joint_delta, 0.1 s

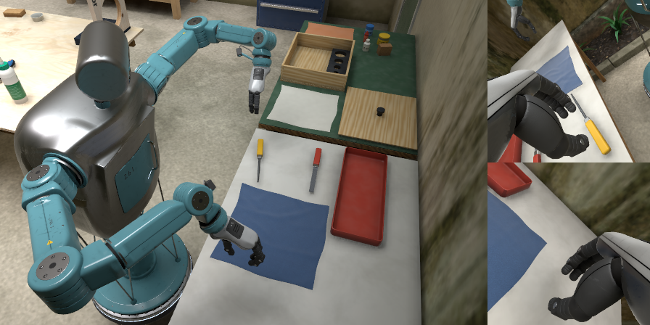R joints 116 47 -95 111 -113 76 -113, 568 -192 158, 0 0 -100, 100 0 0, 39, tips 15 21 124, 21 74 125, 4 75 125. L joints -20 97 42 103 130 -80 -60, 421 373 174, -1 0 -100, -21 98 0, 37, tips 15 -22 124, 21 -73 125, 4 -74 125. Torso joints 211. Base. Camera 723 -630 962, -23 66 -72, 95 32 0

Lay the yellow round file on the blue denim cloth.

R462547487452479434425501t500499500i500501500m500499500 L417584496447574493313503t500502500i500499500m500500500 B500500500
